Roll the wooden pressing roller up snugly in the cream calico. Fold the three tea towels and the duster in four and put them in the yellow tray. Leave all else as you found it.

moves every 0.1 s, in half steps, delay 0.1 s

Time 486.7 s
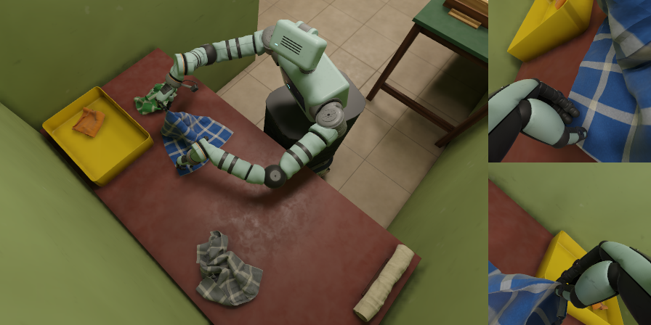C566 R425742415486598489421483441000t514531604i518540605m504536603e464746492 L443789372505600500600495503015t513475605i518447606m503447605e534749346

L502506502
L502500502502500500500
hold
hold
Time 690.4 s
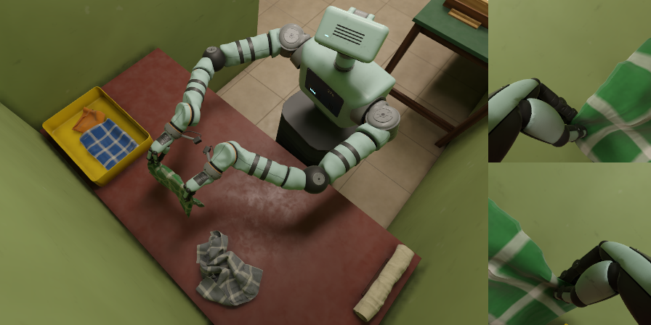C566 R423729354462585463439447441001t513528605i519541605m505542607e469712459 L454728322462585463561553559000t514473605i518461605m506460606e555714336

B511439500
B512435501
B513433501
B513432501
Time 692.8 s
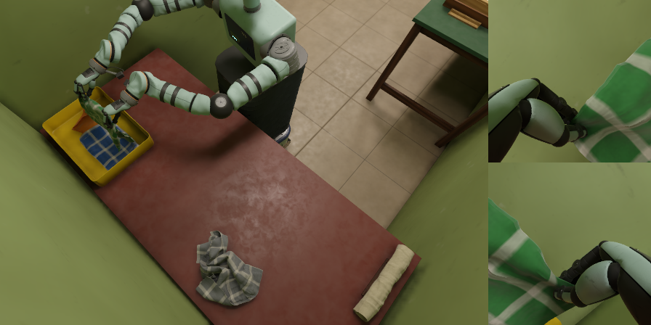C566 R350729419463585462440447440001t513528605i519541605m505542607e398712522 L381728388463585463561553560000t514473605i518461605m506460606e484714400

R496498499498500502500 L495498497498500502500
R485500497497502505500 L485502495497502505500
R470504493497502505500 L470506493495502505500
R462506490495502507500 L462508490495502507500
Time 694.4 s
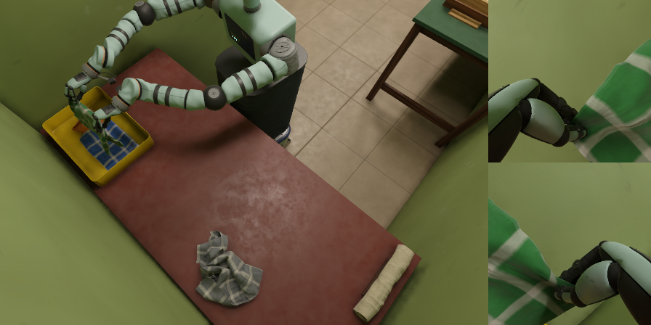C566 R340731416457581460442441444001t512528605i519541605m505542607e400714517 L371731384457581460559558556000t514473605i518461605m506460606e479712408

hold
L504494501
R504494501
Re497504494 L506494501e496504499
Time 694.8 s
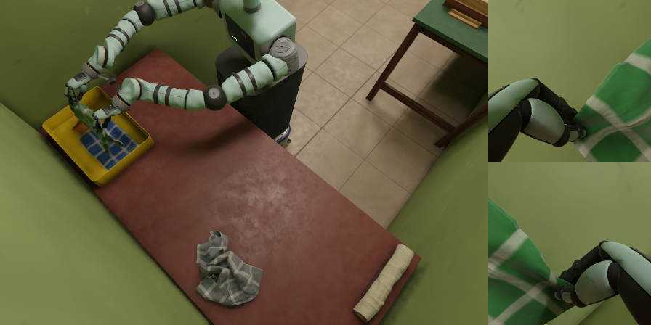C566 R340731416457581460442441444001t512528605i519541605m505542607e400714517 L371731384457581460559558556000t514473605i518461605m506460606e479712408

R504494501e493508495 L506494501e497510492
R502494500498500500500e491512497 Le494516491
Re489514498 Le494518489
Re487520498 L504492501498500502500e492522487
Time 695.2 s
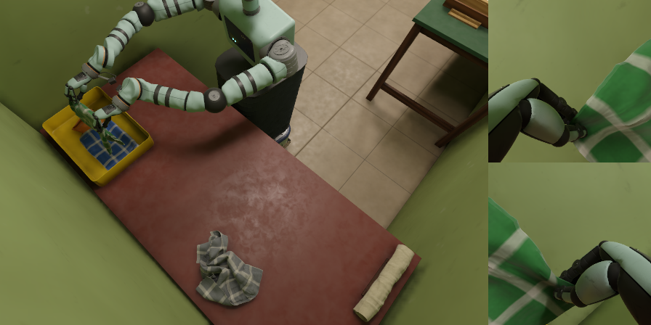C566 R340731416457581459442441444001t512528605i519541605m505542607e398715517 L371731384458581460559558556000t514473605i518461605m506460606e478714406

R504492501e485522497 Le491524485
Re483524497 Le489526484
Re483528497 Le487530484
R504492501e483528495 L504494501500500500500e487530486
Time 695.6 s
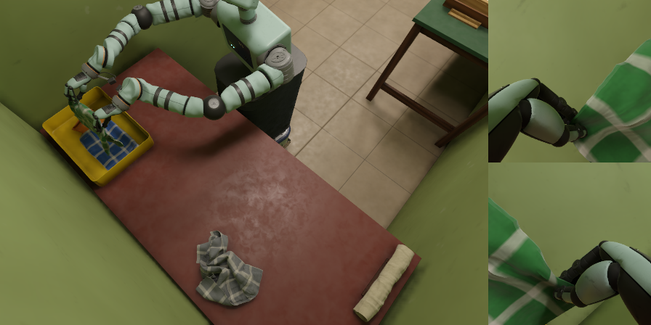C566 R340730416457581459442441444001t512528605i519541605m505542607e395720518 L371730385457581459558559556000t514473605i518461605m506460606e477720401

Re483526495 Le485528486
Re483528493 Le485532486
R504494501e482530491 Le484534489
Re484530491 L504494499e484532489
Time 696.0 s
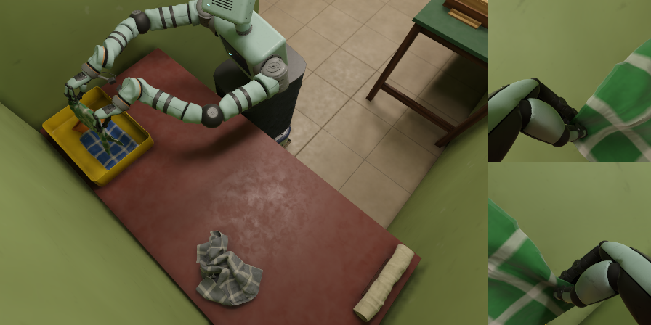C566 R340730416457581459441441444001t512528605i519541605m505542607e391726518 L371730385457581460558559556000t514473605i518461605m506460606e475727397

R504496501e484530489 Le482530489
Re484532489 L504496501e482532491
Re486528488 Le483528493
R502496502e490522488 L504496501e485522495
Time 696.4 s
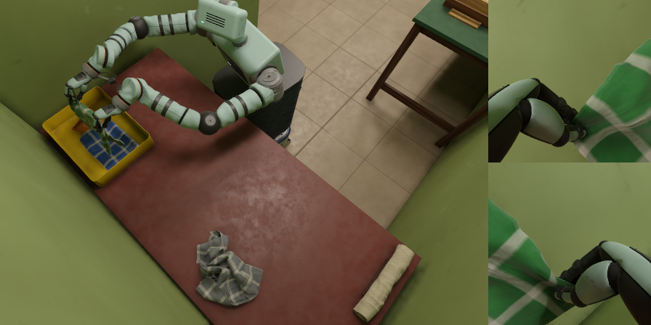C566 R340731416458581459441441444001t512528605i519541605m505542607e387733517 L371731385457581460558559556000t514473605i518461605m506460606e471734394

Re492520489 Le487518498
R504498501e494516489 L504498501e490516500
R504500499e496512489 Le492512499
Re498510490 L502500500
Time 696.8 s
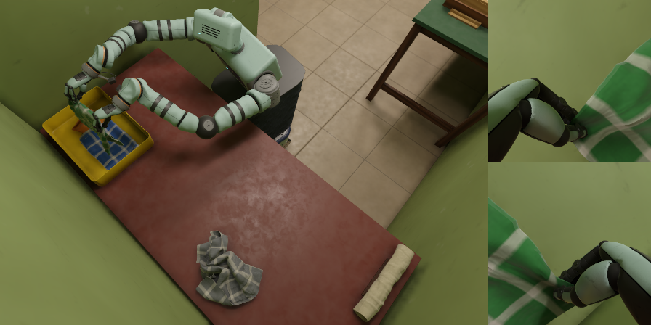C566 R340730417457581459442441444001t512528605i519541605m505542607e384737516 L371730385457581459558559556000t514473605i518461605m506460606e469739393

hold
hold
hold
hold
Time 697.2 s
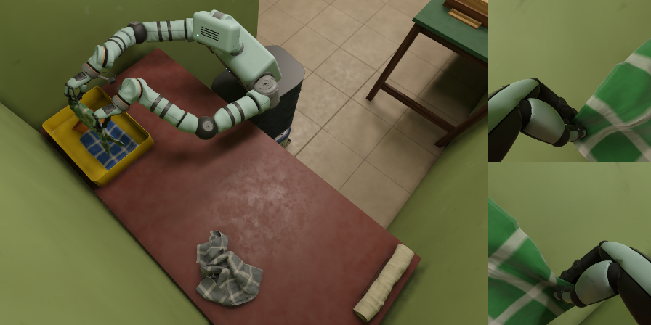C566 R340730416457581459442441444001t512528605i519541605m505542607e384737516 L371730384457581459558559556000t514473605i518461605m506460606e469739393

hold
hold
L504498501
hold
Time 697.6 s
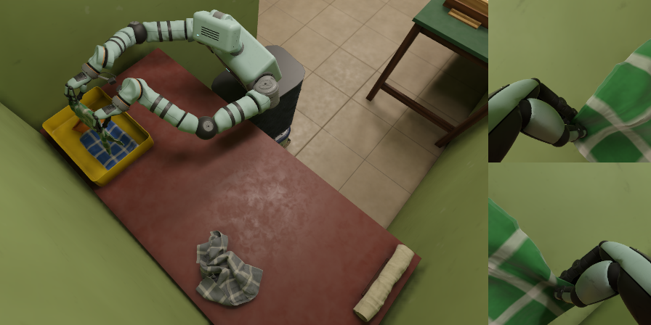C566 R340731416457581459441441444001t512528605i519541605m505542607e384737516 L371731384457581459558559556000t514473605i518461605m506460606e469739393

hold
hold
hold
hold
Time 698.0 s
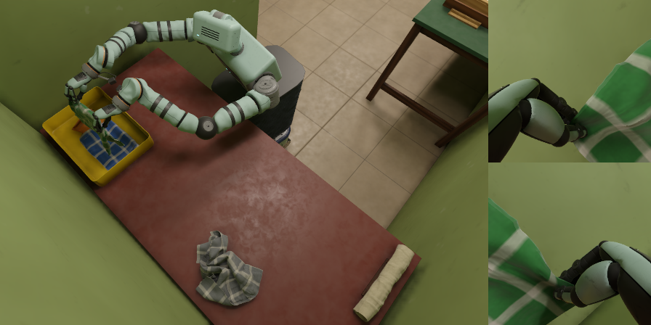C566 R340731416457581459442441444001t512528605i519541605m505542607e384737516 L371731385457581459558559556000t514473605i518461605m506460606e469739393

R499500496 L499500496
R494504491500500502500 L494504491
R489508486498500502500 L489510486498500502500
R483512483496500503500 L484514480496500503500
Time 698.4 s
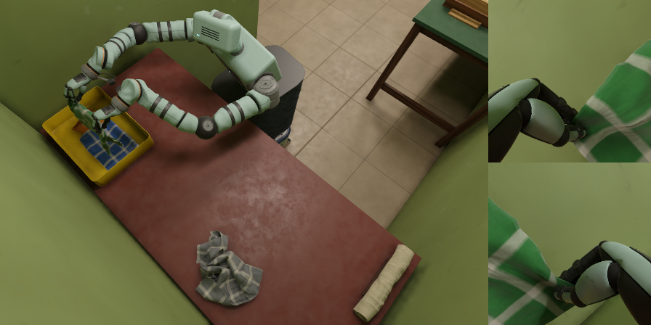C566 R339731415457581459442441444001t512528605i519541605m505542607e385738514 L370731384457581459558559556000t514473605i518461605m506460606e469739393

R480516477497500505500 L482518477496500503500
R479520475497500505500 L479520475497500505500
R479522475497500505500 L479522475497500505500
R480522477497500505500 L479522475497500505500
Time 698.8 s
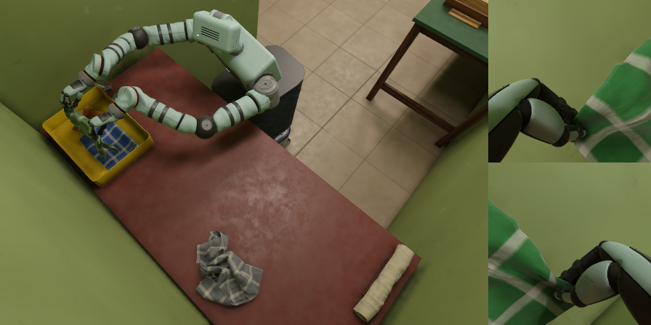C566 R334736410455578457443438446001t512528605i519541605m505542607e386741509 L364736378455578457557562554000t514473605i518461605m506460606e467741395

R480522477497500505500 L480522477497500505500
R480524477497500505500 L482524477496500503500
R480524477497500505500 L482524477496500503500
R482524477496500503500 L482526479497500505500
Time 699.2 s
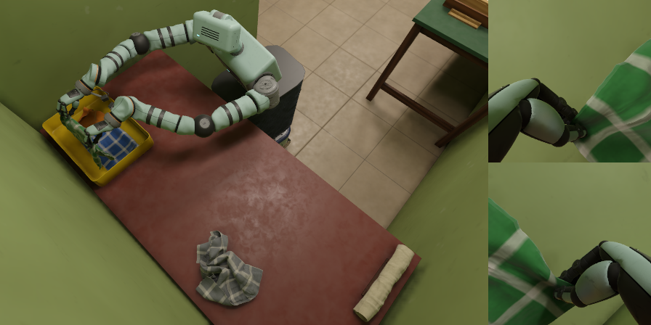C566 R329741405453576456445435447001t512528605i519541605m505542607e387743504 L360741373454576455555564553000t514473605i518461605m506460606e466741397

R487530482 L489530482
R492534489498500502500 L494534489
R500536498500500500500 L502538498502500498500
R507538505504500497500 L509538505503500495500
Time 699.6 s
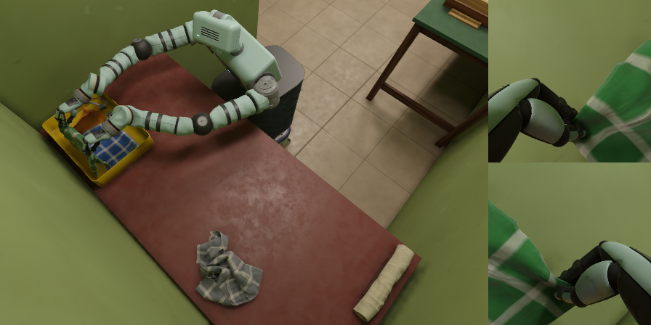C566 R325749400452575454446434448001t512528605i519541605m505542607e389746499 L356749368452575454554566552000t514473605i518461605m506460606e464743400

R515534514507500495500 L516534511507500495500
R522530519508500490500 L521528517509500492500
R526522524510500488500e491502520 L526522524508500490500e508512486
R527518528510500490500 L531518527510500488500
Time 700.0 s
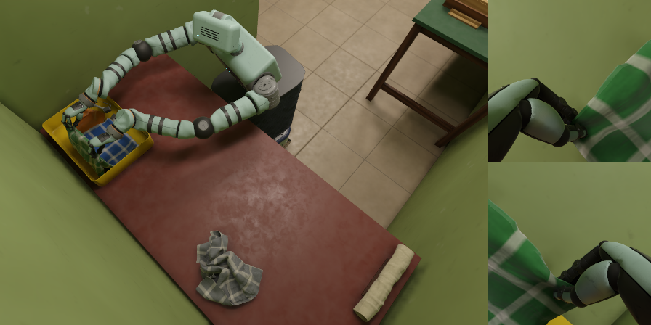C566 R327757403455579458443439445001t512528605i519540605m505542607e388750502 L358757371456579458557561555000t514473605i518461605m506460606e465748398

R530514529510500490500 L531516527510500488500
R530514529512500488500 L529514527512500488500
R530514529512500488500 L530514529512500488500
R529514527510500488500 L530516529512500488500
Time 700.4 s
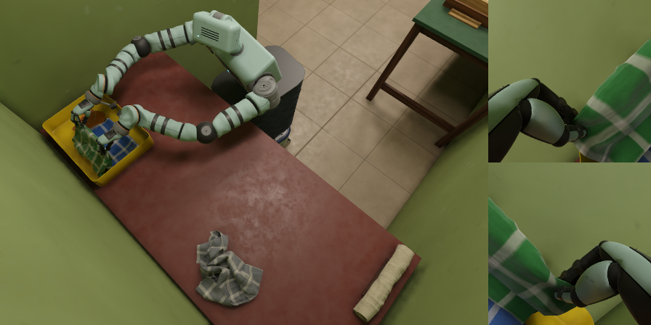C566 R333762409462586465438448441001t512528605i519540605m505542606e386750509 L364762377463586464562552559000t514473605i518461605m506460606e468751394

R529516527510500488500 L529516527510500490500
R527516528510500488500 L529518525510500490500
R527518526510500490500 L529518525510500490500
R527522526508500490500 L527520526508500490500e504512497
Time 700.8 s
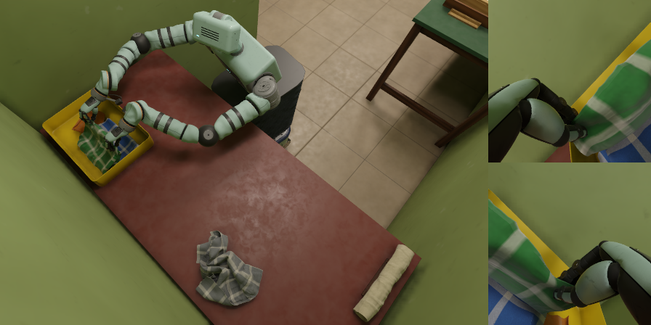C566 R339766415470591471434458437001t512528605i519540605m505542606e384751514 L370766383470591471566542563000t514473605i518461605m506460606e469755393

R524526522508500490500 L524526522507500491500e504512499
R520528519507500493500 L520530519507500493500e502518502
R515530514505500495500 L517530515507500495500e502518502
R510528510503500495500 L512528510
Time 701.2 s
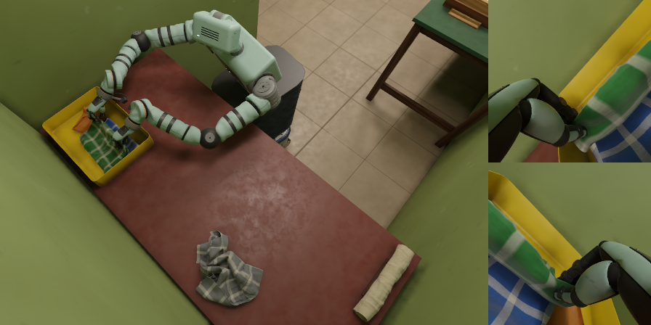C566 R344773420475594477432466435001t512528605i519540605m505542606e384752519 L375773388476594477568534565000t514473605i518461605m506461606e471759392

R507520507504500497500 L507520505502500498500
R507514503 L507514503502500498500
R504504501
hold
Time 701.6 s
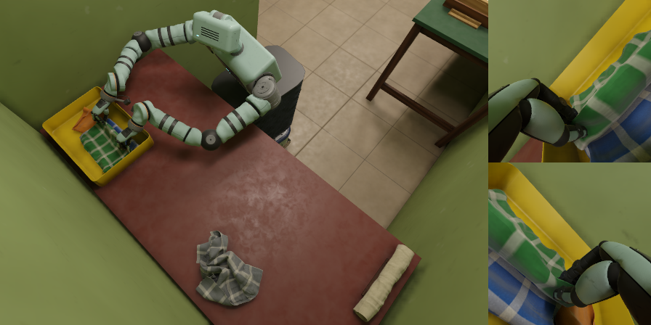C566 R345778422477595479431469434001t512528605i519540605m505542606e384755520 L376778390478595479569531566000t514473605i518461605m506461606e471762392

hold
hold
Rt502519494i497491496m499495497 Lt501482494i499509496m498506496
Rt501507497i499503500m499505499 Lt500493497i500496500m497495499
Rt501493499i500517501m499517499 Lt499506499i499483501m497481499
